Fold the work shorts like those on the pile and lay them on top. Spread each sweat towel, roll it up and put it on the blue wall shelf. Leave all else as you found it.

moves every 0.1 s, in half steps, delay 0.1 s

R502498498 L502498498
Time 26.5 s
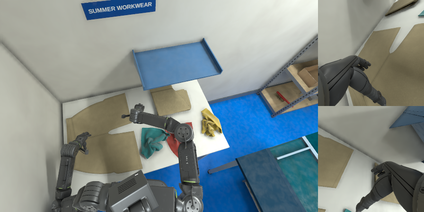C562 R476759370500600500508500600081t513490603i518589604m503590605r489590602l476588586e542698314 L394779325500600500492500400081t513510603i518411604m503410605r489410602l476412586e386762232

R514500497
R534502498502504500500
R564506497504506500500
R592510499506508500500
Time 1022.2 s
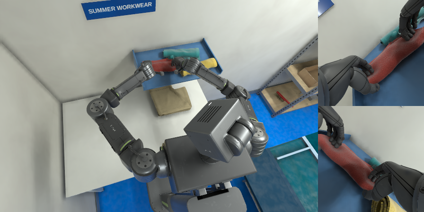C562 R534700423484597517469479593028t513518604i517560605m503559605r490560602l477562592e614683361 L495700416504598521509521403029t513481605i518440606m503440605r489440602l477439592e445665327

R498498506t500504500i500495500m500495500r500495500l500495500 L501498508t500495500i500506500m500505500r500505500l500505500
R498500506t500504500i500495500m500495500r500495500l500495500 L500498506t500495500i500506500m500504501r500505500l500505500
R498500506t500504500i500495500m500495500r500495500l500495500 L498500506t500495500i500506500m500504501r500505500l500505500
R498500506t500504500i500495500m500495500r500495500l500494500 L500500506t500495500i500507500m500505500r500505500l500505500
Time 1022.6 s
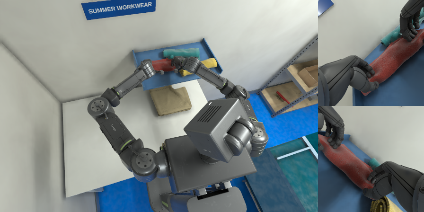C562 R534700424484597517469479593020t513522605i517554605m503554605r490554602l476556592e614683362 L495700417504598521509521403018t513476605i518446606m503446606r489446602l477445592e445665328

Rt499505500i500495500m500495500r500495500l501494500 L500500504t500494500i500507500m500506500r500506500l500505500
R500500502i500495500m500495500r500495500l501494500 L500500502t500493499i500508499m500506499r500506500l500505500
Rt499506500i500494500m500495500r500495500l500494500 Lt500493499i500509499m500506500r500506500l500505500
Rt500506500i500494500m500494500r500495500l500494500 Lt500492499i500508498m500506499r500506500l500505500
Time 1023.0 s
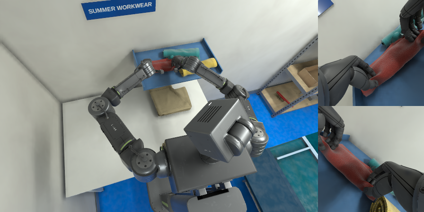C562 R533700425484597517469479593012t513525605i517549606m503550606r490549603l477549592e613682362 L495700418504598521509521403009t512474605i518453607m503451606r489452603l476452592e446665328

Rt500507499i500493499m500493499r500494500l500494500 Lt500497499i500509498m500506499r500507499l500505500
Rt499508499i500493499m500492499r500494499l500494500 Li499506498m500507499r500507499l500505500
Rt499503499i500493498m500497498r500493499l500495499 Li499502499r500507499l501505500
Ri500493498r500493499 Lm500507500
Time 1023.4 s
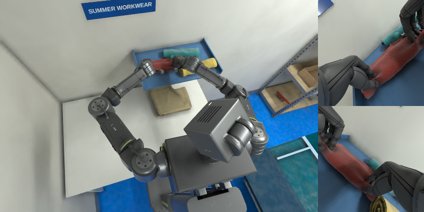C562 R533699425484597517469479593008t513525606i518544606m503547607r490544603l476541592e613682362 L495700418504598521509521403007t512477606i518458605m503456606r489458603l476458592e446665328

Rt500511497i500495498m501494497 Lt501492498i500503499m500502499
Rt501518495i499493498m501493498 Lt501486497i500506498m501503498
Rt501522493i499491496m501492497 Lt502480495i499509497m501504497
Rr501496498 Lt502477493i499510496m501505497
hold
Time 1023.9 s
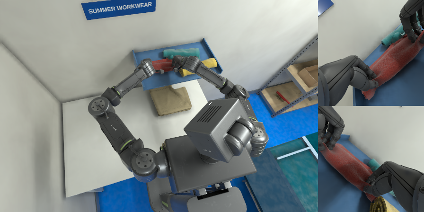C562 R533699425484597517469479593006t514527605i518543606m503546606r489541603l477540591e613682362 L495699418504598521509521403004t512475606i519459605m503457606r489460603l477460592e446665328

Lm500506497
hold
Li495508497
R500500500498500500500 L500500498t502478493
R500496500 L500496500
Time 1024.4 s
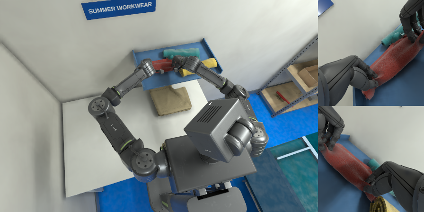C562 R533699425484597517469479593005t514527605i519543606m503546606r489541603l477540591e613682362 L495699418504598521509521403004t511475606i519460605m503457606r489460603l477460592e446665328

R500490502496498500500 L500490502498500500500i498509496
R500482504496498500500 L498482506496500500500
R501476508494498500500 L499476510494500500500
R499472512494498500500r500498499 L497472514492500501500
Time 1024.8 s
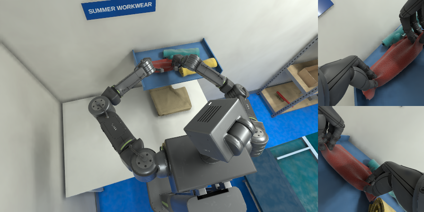C562 R533697426484598514468481593005t514527605i519543606m503545606r490539602l477540591e612681363 L495697419504598519509519402004t511475606i519461605m503457606r489461602l477460592e447663329

R497472514492498501500 L495472516492500499500
R495474516492498499500e481466515 L495474518490500499500
R495476520490498497500e479456518 L495476520490500499500
R496478522490500497500e479456516 L496480524490500499500
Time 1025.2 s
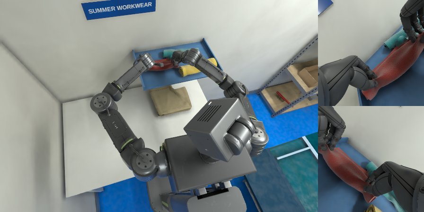C562 R532693429484598509467486593005t514527605i519543606m503545606r489539602l477540591e609676365 L494693422504599514509513401004t511475606i519461605m503457606r489461602l477460592e450660332

R496480524490500497500e473460514 L496482526490500501500
R496484526490500497500 L494486527490500501500
R496488526490500497500 L494488527490500499500
R494492527490500497500 L494494529490500499500
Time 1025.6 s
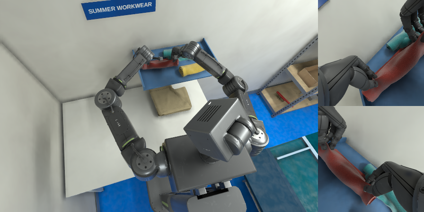C562 R532691434486599503466493594005t514527605i519543606m503545606r489539602l477540591e605670367 L493691427505600507509507401004t511475606i519461605m503457606r489461602l477460592e455658335

R494496527490500497500 L494496529490500499500
R494498529490500495500 L494500530488500499500m501506497
R494502529490500495500 L494502529488500499500
R494502529492500497500 L494504529490500501500
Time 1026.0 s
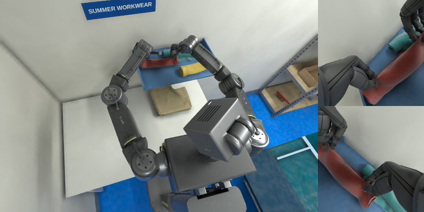C562 R531691439489599496466500594005t514527605i519543606m503545605r489538602l477540591e598666368 L492691433506600500509500400003t511475606i519461604m503457606r489461602l477460592e462656339

R496508524492500497500 L496508524494500500500
R496512522 L496512522
R497516518 L497516516
R499514512 L497516512
